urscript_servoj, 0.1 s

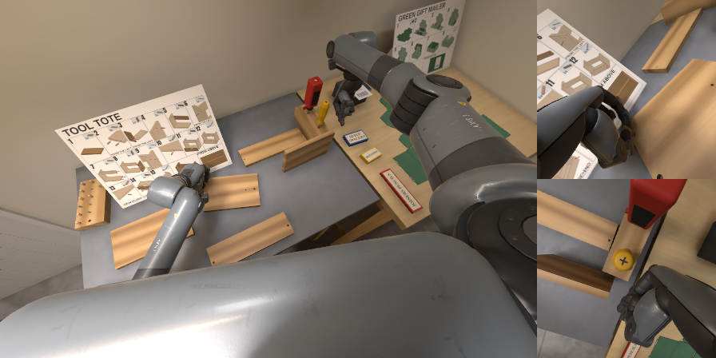R joints 64 39 -65 37 85 -98 9, 573 -353 159, -85 1 -52, 52 1 -85, 0, tips 23 44 80, 24 47 124, 6 44 75, -13 40 67. L joints -13 20 -26 111 2 -50 17, 475 167 36, 8 -3 -100, -97 23 -9, 0, tips 17 -35 107, 25 -53 109, 6 -45 64, -14 -43 57. Torso joints 843. Base. Head -9 62. Camera 113 -10 698, 46 -7 -89, -16 -99 0
servoj([1.1219, 0.6814, -1.1321, 0.6406, 1.4894, -1.7049, 0.1486]) # right
rq_move(255) # right
set_thumb([0.023, 0.044, 0.080]) # right
set_index([0.024, 0.047, 0.124]) # right
set_middle([0.006, 0.044, 0.075]) # right
set_ring([-0.013, 0.040, 0.067]) # right
servoj([-0.2205, 0.3474, -0.4535, 1.9418, 0.0310, -0.8778, 0.2992]) # left
rq_move(255) # left
set_thumb([0.017, -0.035, 0.107]) # left
set_index([0.025, -0.053, 0.109]) # left
set_middle([0.006, -0.045, 0.064]) # left
set_ring([-0.014, -0.043, 0.057]) # left
set_torso([0.843])
set_base([0.000, 0.000, 0.0000])
set_head([-0.1592, 1.0894])

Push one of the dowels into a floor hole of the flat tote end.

servoj([1.1206, 0.6843, -1.1315, 0.6461, 1.4897, -1.7051, 0.1511]) # right
set_thumb([0.024, 0.044, 0.080]) # right
servoj([-0.2146, 0.3470, -0.4517, 1.9264, 0.0351, -0.8680, 0.2977]) # left
set_thumb([0.019, -0.038, 0.106]) # left
set_index([0.025, -0.050, 0.107]) # left
set_ring([-0.013, -0.043, 0.057]) # left
set_base([0.000, 0.000, -0.0001])
